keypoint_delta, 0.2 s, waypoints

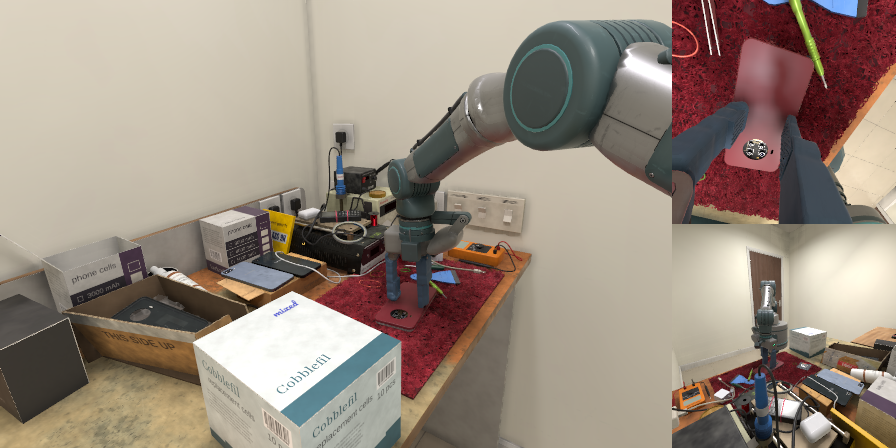R 149 407 688, 6 100 -4, 87 -8 -49, 45. Camera 442, -2 33 94, 100 5 0

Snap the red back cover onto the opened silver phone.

R499502500
